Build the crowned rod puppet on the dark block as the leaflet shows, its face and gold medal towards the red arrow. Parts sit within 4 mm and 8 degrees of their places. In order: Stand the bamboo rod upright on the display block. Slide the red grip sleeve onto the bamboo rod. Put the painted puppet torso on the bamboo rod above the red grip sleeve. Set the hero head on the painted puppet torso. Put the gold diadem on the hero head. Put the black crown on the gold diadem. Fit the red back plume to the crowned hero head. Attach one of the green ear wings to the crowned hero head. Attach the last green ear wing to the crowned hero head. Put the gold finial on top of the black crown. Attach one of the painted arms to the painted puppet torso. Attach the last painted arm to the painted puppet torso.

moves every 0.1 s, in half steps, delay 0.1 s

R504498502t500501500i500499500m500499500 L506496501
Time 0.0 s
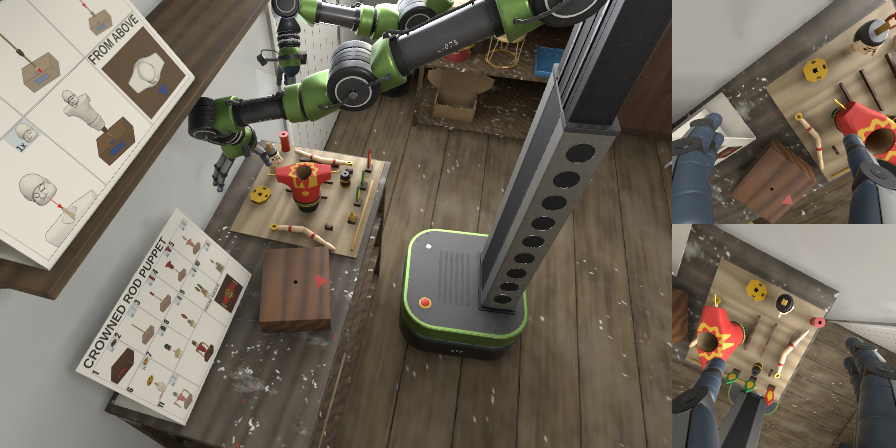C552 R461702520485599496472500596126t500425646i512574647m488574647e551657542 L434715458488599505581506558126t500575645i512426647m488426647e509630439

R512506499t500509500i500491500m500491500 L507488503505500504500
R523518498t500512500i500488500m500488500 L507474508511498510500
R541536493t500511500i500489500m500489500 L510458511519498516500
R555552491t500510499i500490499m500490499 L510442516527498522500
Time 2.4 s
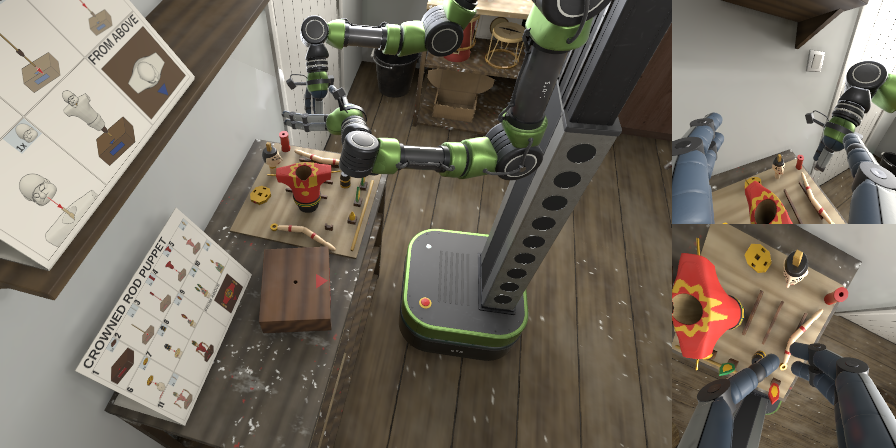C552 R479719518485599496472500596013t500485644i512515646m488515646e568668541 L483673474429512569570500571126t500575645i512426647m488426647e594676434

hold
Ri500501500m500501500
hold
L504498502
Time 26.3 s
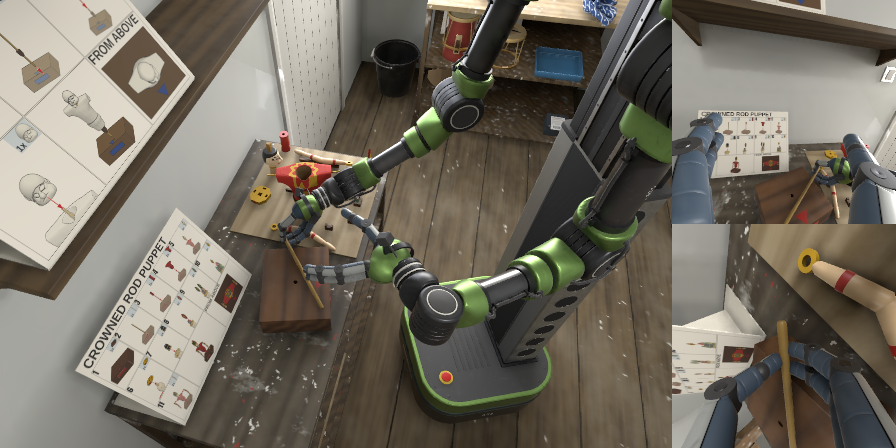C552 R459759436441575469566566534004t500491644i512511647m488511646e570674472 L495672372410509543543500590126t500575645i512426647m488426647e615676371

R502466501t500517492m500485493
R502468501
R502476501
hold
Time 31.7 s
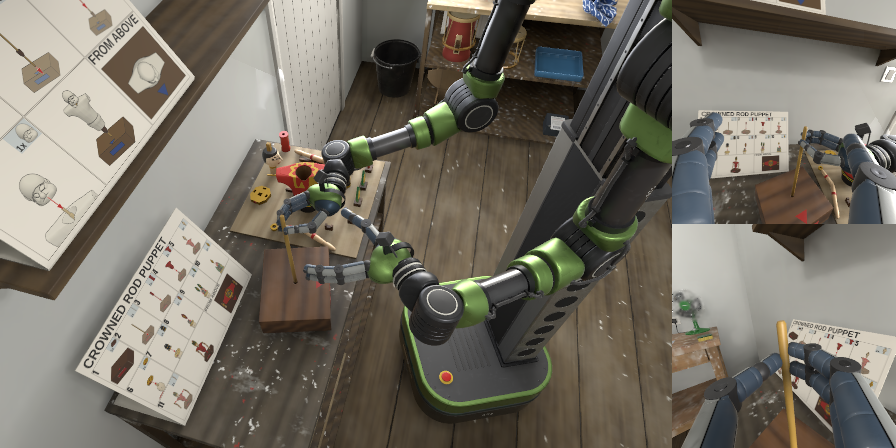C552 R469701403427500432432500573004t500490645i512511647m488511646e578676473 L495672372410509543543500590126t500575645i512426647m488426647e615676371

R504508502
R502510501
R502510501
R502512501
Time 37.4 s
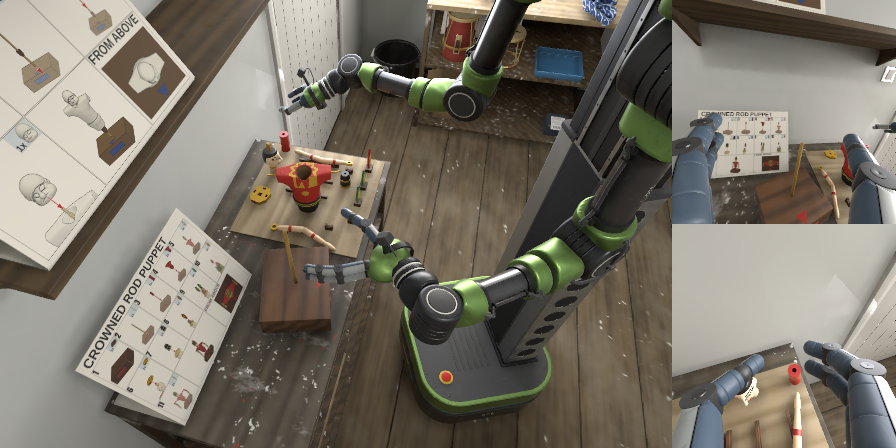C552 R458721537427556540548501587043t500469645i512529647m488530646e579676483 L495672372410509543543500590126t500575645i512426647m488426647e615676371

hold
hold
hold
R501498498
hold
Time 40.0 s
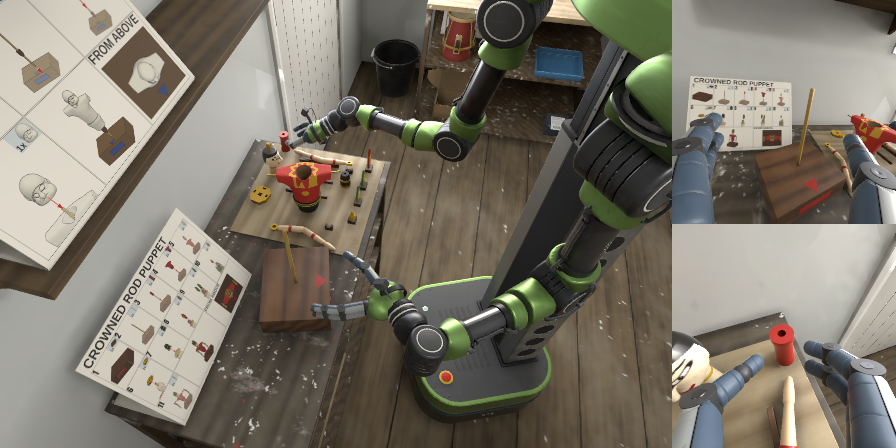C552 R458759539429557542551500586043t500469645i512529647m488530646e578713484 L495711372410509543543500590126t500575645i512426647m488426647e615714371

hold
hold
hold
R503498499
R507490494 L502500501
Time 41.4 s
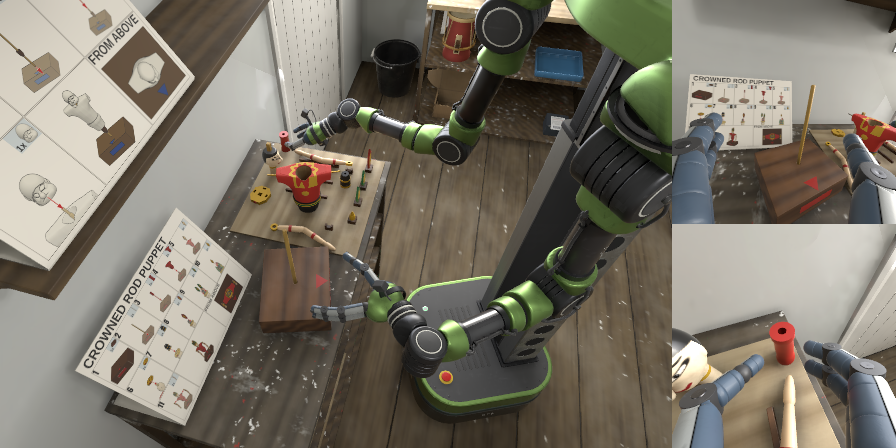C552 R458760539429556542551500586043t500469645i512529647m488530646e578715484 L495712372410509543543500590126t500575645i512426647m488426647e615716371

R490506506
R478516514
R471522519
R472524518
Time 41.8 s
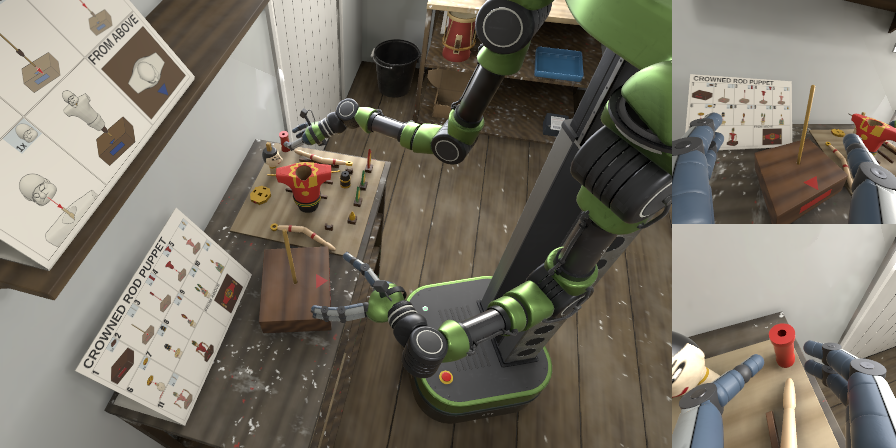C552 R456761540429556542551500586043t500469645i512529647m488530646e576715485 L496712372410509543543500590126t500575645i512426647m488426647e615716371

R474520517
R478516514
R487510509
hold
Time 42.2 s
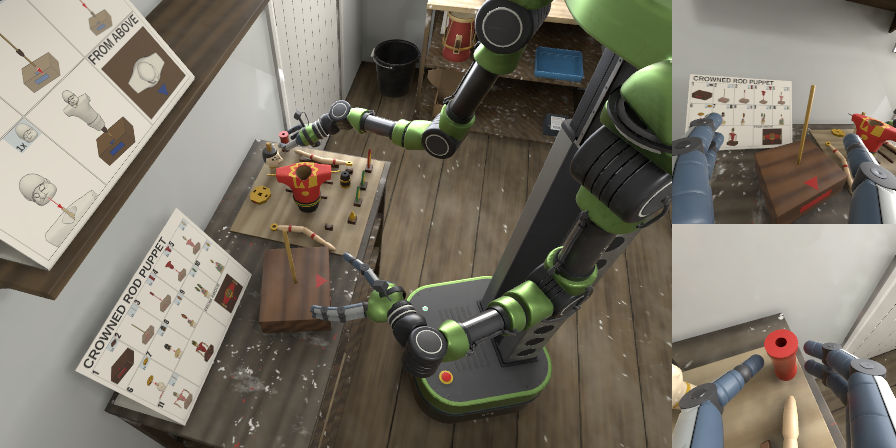C552 R451765544429556542551500586043t500469645i512529647m488530646e570713489 L495712372410509543543500590126t500575645i512426647m488426647e615716371

hold
Rt500504500i500496500m500496500
Rt500505500i500495500
Ri500495500m500496500
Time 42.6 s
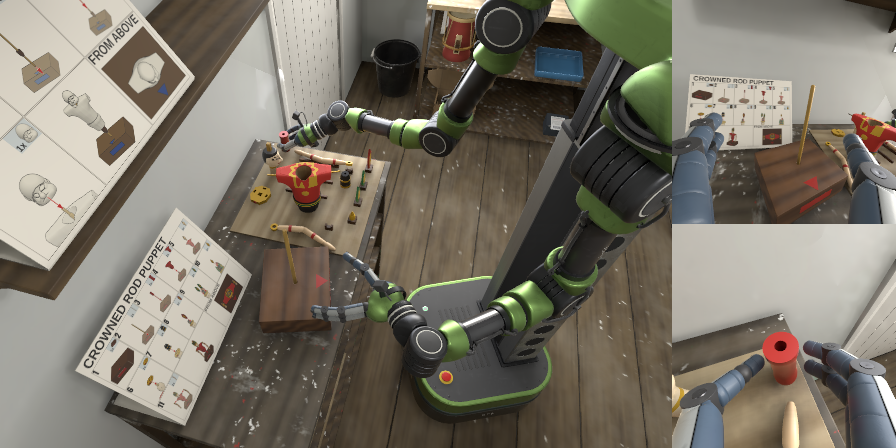C552 R450766544429556542551500586040t500471645i512528647m488528646e569713490 L495712372410509543543500590126t500575645i512426647m488426647e615716371

Rt500505500i500495500m500496500
Rt500504500i500495500m500496500
Rt500504500i500495500m500496500
Rt500504500i500495500m500496500
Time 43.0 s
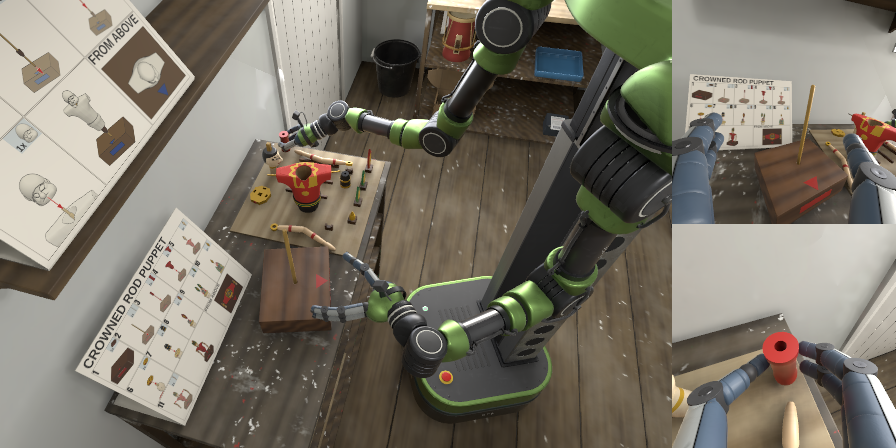C552 R450766544429556542551500586030t500476645i512523647m488524646e569713490 L495712372410509543543500590126t500575645i512426647m488426647e615716371

Rt500504500i500495500m500496500
Rt500499500i500499500m500496500
Rt500499500m500496500
Rt500505498i500495498m500498499
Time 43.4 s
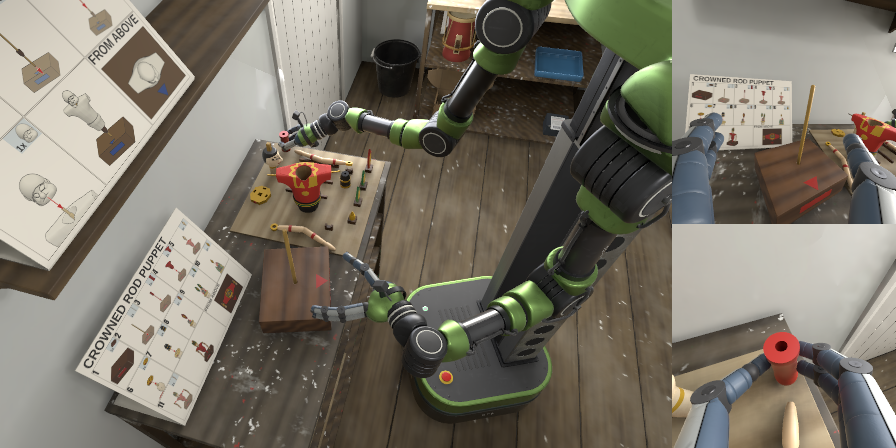C552 R450766544429556542551500586025t500477646i512520647m488520646e569713490 L495712372410509543543500590126t500575645i512426647m488426647e615716371

Rt500516494i500489496m500492497
Rt500524491i500483494m500486495
Rt500523490i500482493m500484494
Rt500521491i500482493m500483494
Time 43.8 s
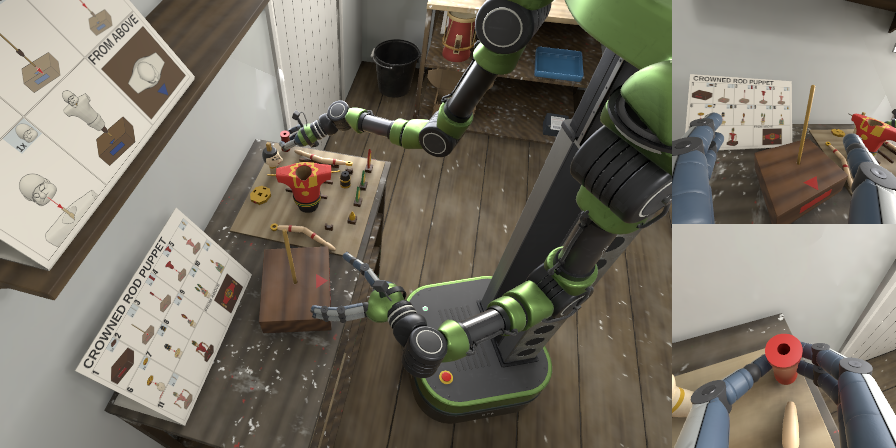C552 R450765544429556542551500586021t500481644i512518646m488520646e569713490 L495712372410509543543500590126t500575645i512426647m488426647e615716371

R501488498
R501476498
R500466500
R502462501
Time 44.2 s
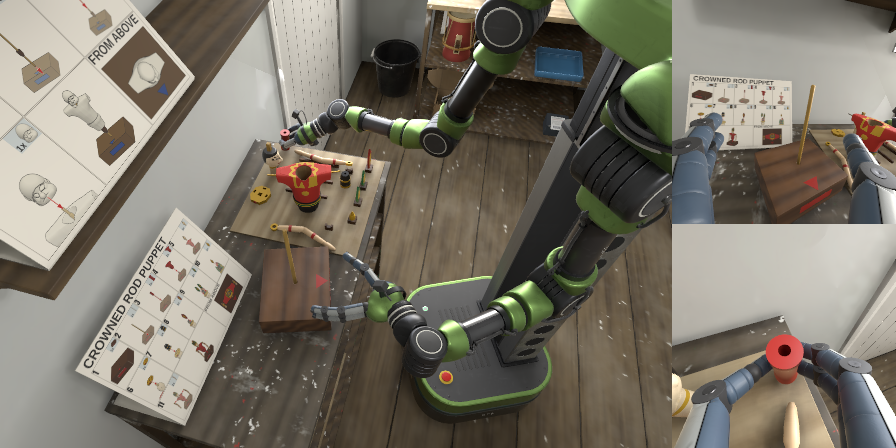C552 R450763544429556542551500586020t500482644i512518646m488520646e569713489 L495712372410509543543500590126t500575645i512426647m488426647e615716371

R502464501
R503468499
R503478499
hold
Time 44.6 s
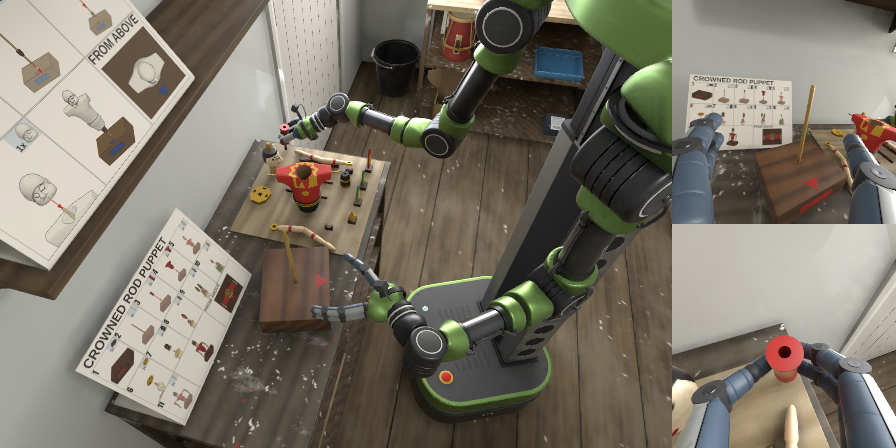C552 R450758544429556542551500586020t500482644i512518646m488520646e570713489 L495712372410509543543500590126t500575645i512426647m488426647e615716371

hold
hold
R504480482500498500500m500482493
R505460461500494500500
R509438435500490500500
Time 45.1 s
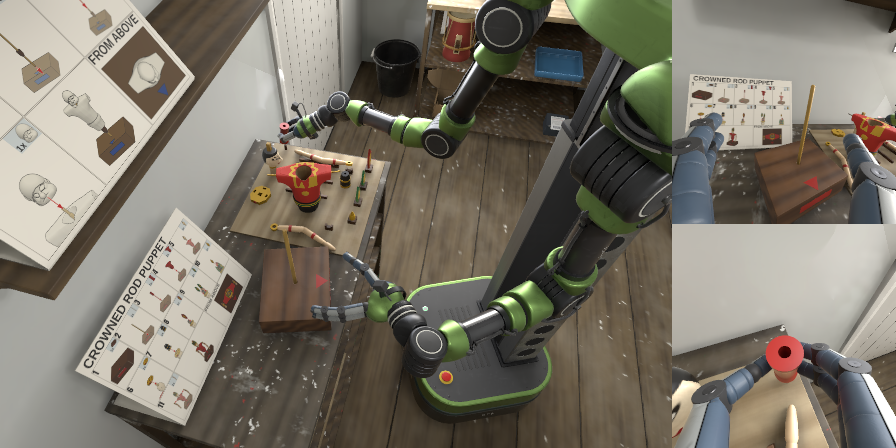C552 R450756543429556542550500586020t500482644i512518646m488520646e571713488 L495712372410509543543500590126t500575645i512426647m488426647e615716371

R513424417501486498500
R514414409501484498500
R514410405501484498500
R513410407501484498500
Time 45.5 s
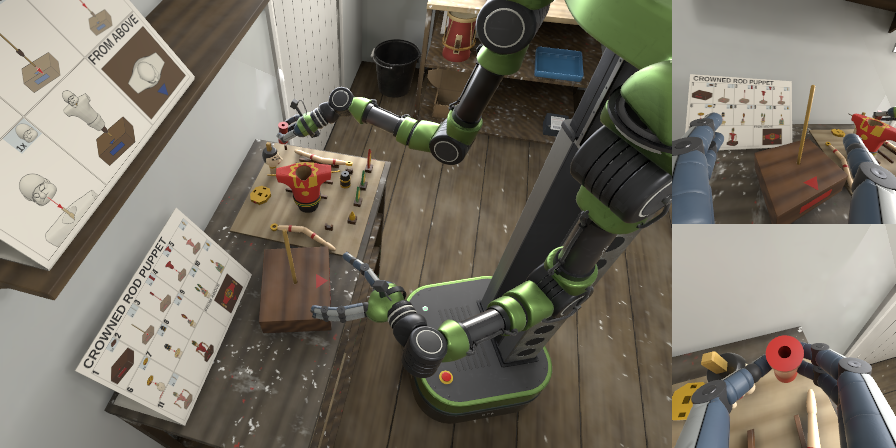C552 R452744530426557537544499590020t500482644i512518646m488520646e576715483 L495712372410509543543500590126t500575645i512426647m488426647e615716371

R512410406499484497500
R513410407499484497500
R514410405499482497500t500519492
R514410405501482498500
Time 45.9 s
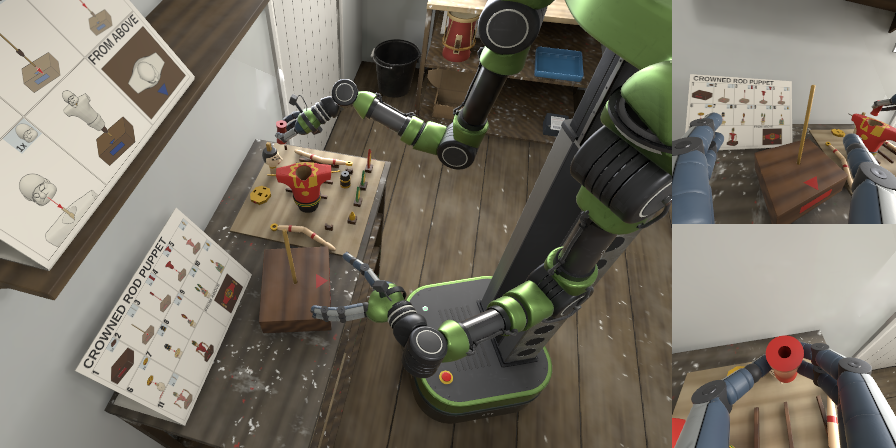C552 R454728513424558529535498594020t500482644i512518646m488520646e580715480 L495712372410509543543500590126t500575645i512426647m488426647e615716371

R514410405501484498500
R513410407501484498500
R513410407499484497500
R512412406500482496500
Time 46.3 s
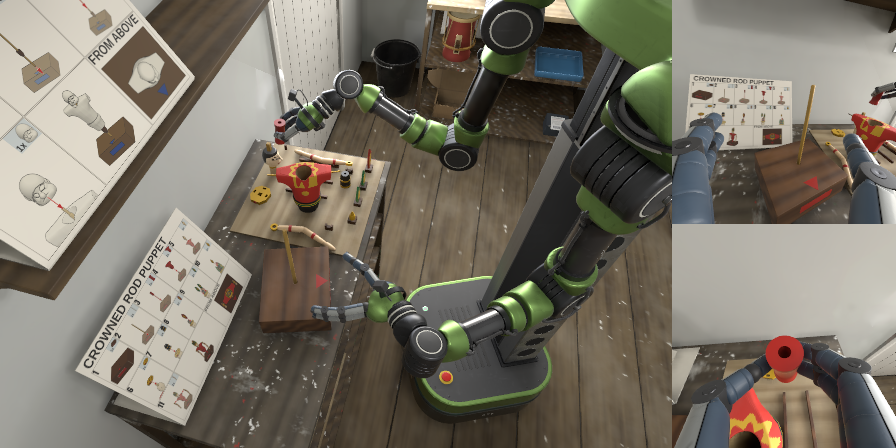C552 R456712496422559522525497597020t500482644i512518646m488520646e579715479 L495712372410509543543500590126t500575645i512426647m488426647e615716371

R513414402500482496500
R514424396500482496500
R515434390499482497500
R516448383499480497500
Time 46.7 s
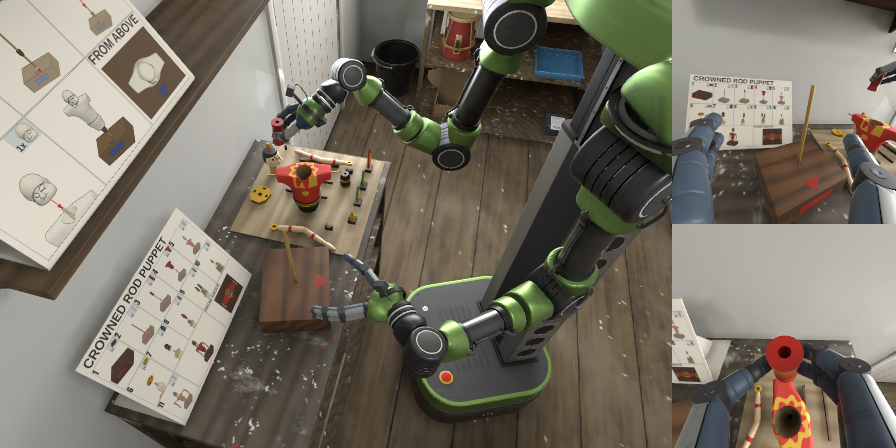C552 R458699481422561515516497599020t500482644i512518646m488520646e573714478 L495712372410509543543500590126t500575645i512426647m488426647e615716371

R517460380499478497500
R517472375502478496500
R518480373502478496500
R516486373500478496500
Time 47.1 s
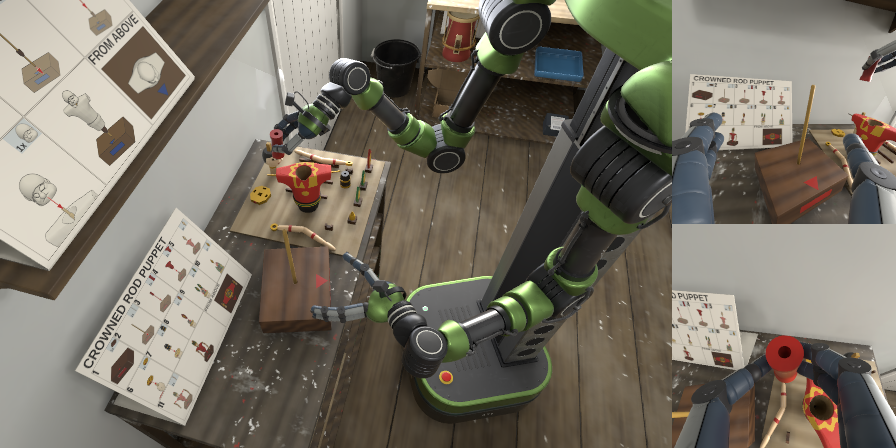C552 R461689456422562505503496600020t500482644i512518646m488520646e567713475 L495712372410509543543500590126t500575645i512426647m488426647e615716371

R516488373499478497500
R518488373499478497500m500481492
R518486373499476497500
R518486373500476496500
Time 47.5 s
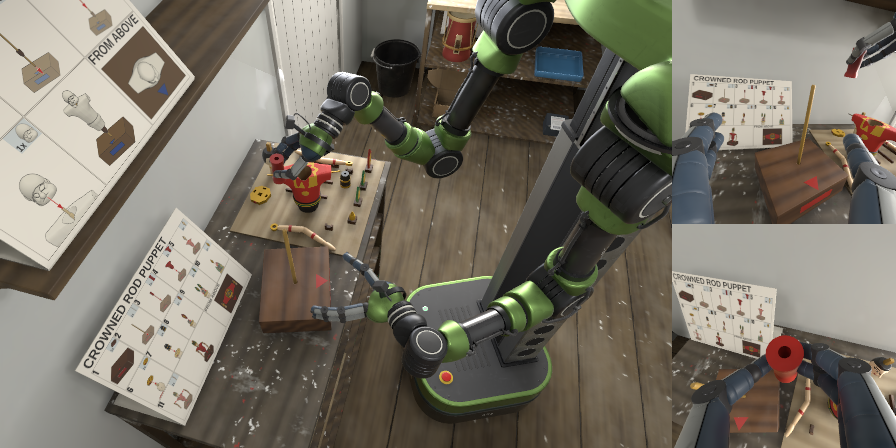C552 R464687433423564495490495599020t500482644i512518646m488519646e563712469 L495712372410509543543500590126t500575645i512426647m488426647e615716371

R517488375500478496500
R515492385500480496500
R513502402499482497500
R509516435
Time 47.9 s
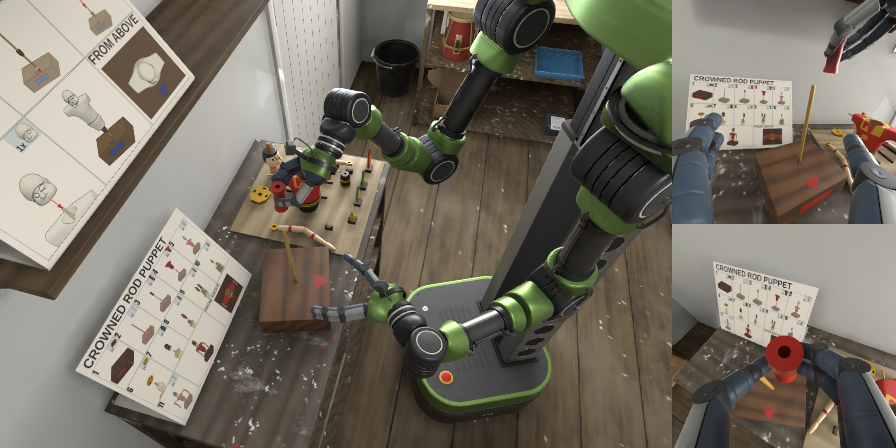C552 R467685411426566485476495597020t500481644i512518646m488519646e558709461 L495712372410509543543500590126t500575645i512426647m488426647e615716371

R507530468498494499500
R504524491
R503514499500498500500
R502502501500498500500
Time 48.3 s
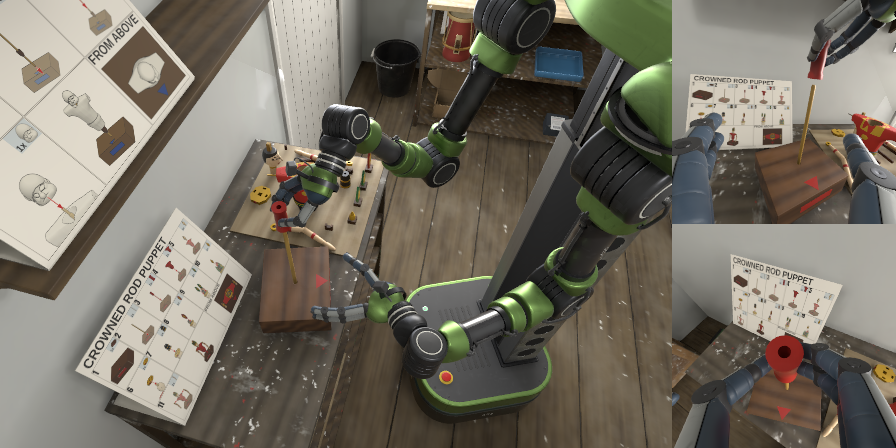C552 R468689402428567481471496596020t500481644i512518646m488519646e559709460 L495712372410509543543500590126t500575645i512426647m488426647e615716371

R502500501
hold
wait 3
R503498504
hold
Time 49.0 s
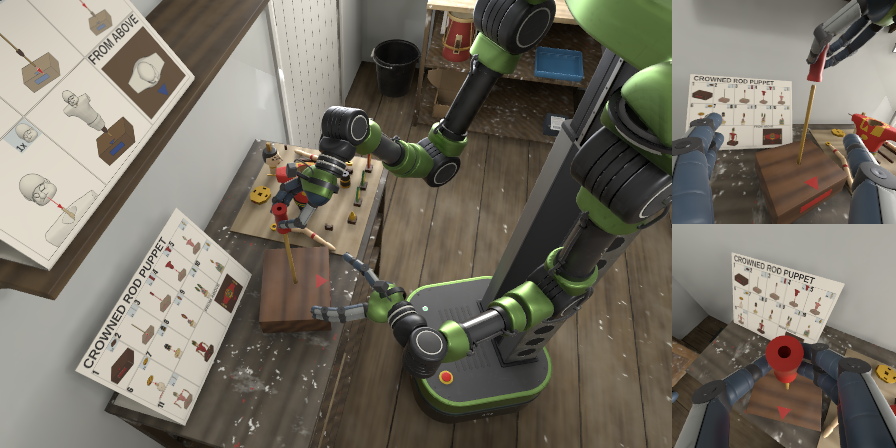C552 R468690402428567481470496595020t500481644i512518646m488519646e559710460 L495712372410509543543500590126t500575645i512426647m488426647e615716371

Rt500518493
hold
hold
R504500502500502500500
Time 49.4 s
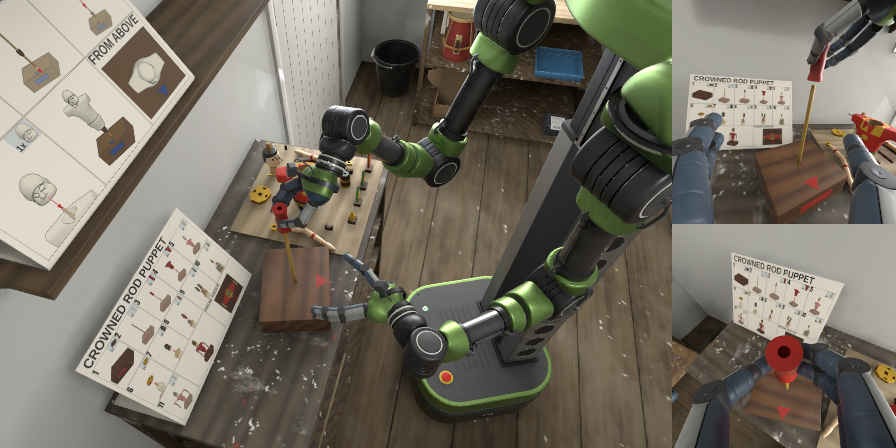C552 R468690402428567481470496595020t500481644i512517646m488519646e559710460 L495712372410509543543500590126t500575645i512426647m488426647e615716371

R504504502500504500500
R502506501
R502508501499502502500
R502508501
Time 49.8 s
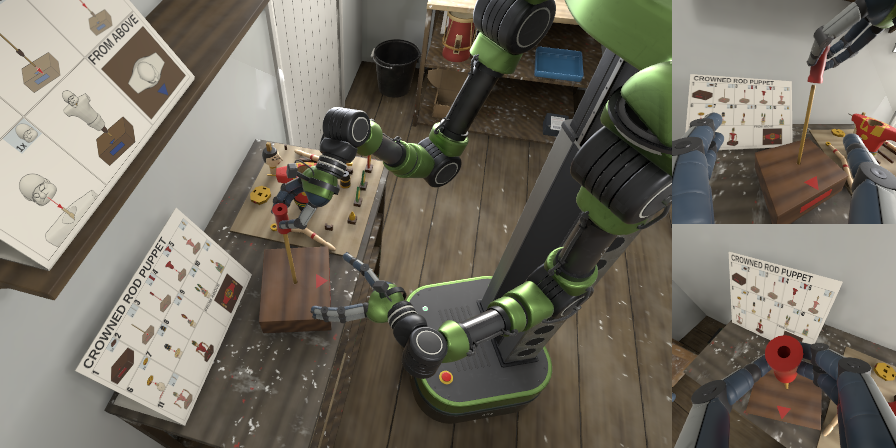C552 R468691402428567482472496596020t500481644i512517646m488519646e560710460 L495712372410509543543500590126t500575645i512426647m488426647e615716371

R502508501
R502508501
R502508501
R504508502
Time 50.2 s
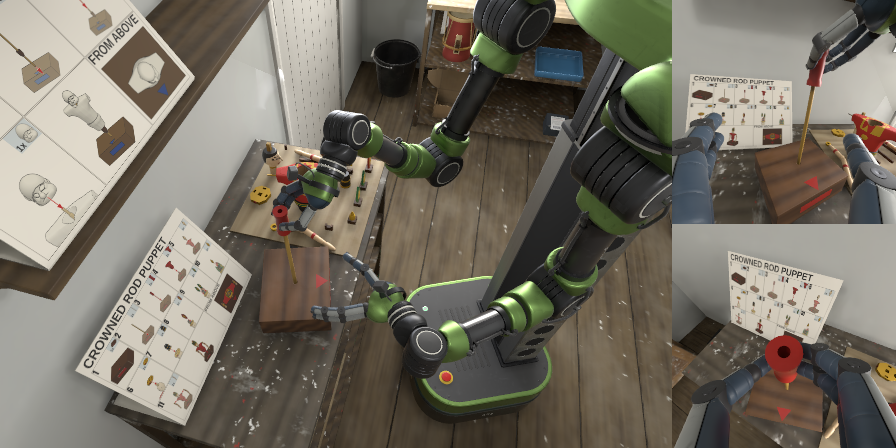C552 R468692402427566482472496596020t500481644i512517646m488519646e561710461 L495712372410509543543500590126t500575645i512426647m488426647e615716371

R504508502
R504508502
R502508501
R502508501
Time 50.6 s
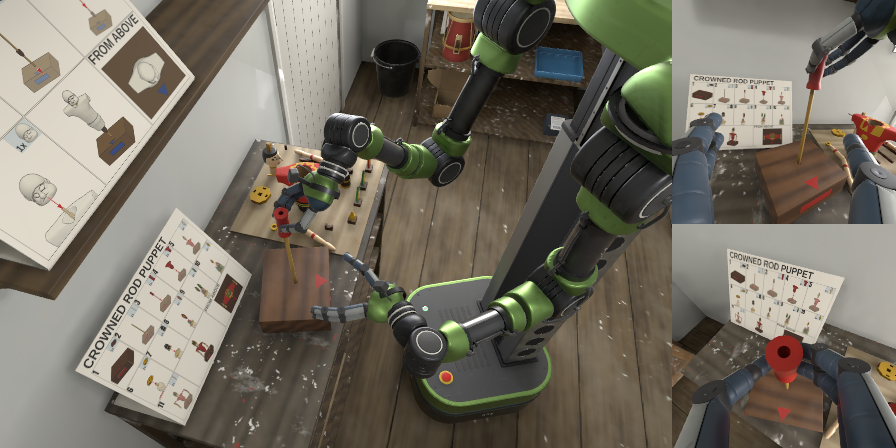C552 R468694402427566482472496596020t500481644i512517646m488519646e562711461 L495712372410509543543500590126t500575645i512426647m488426647e615716371

hold
hold
hold
R502524501
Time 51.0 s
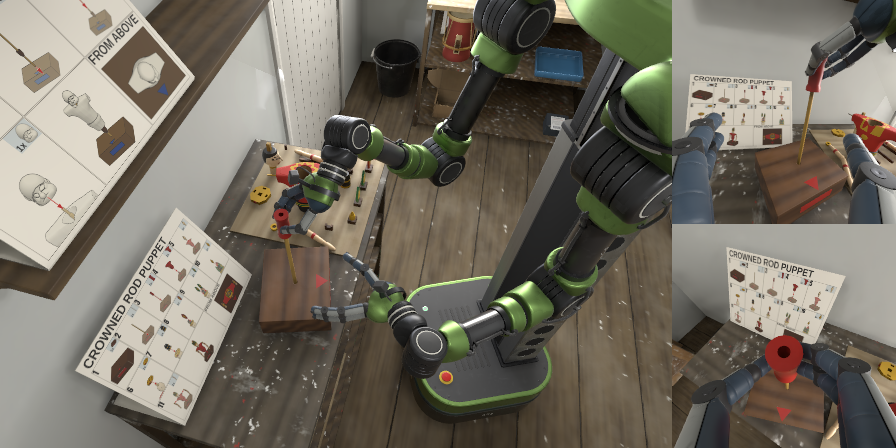C552 R468695402427566482472496596020t500481644i512517646m488519646e563711462 L495712372410509543543500590126t500575645i512426647m488426647e615716371

R502550501
R504580502498500499500
R503594504
R503604504
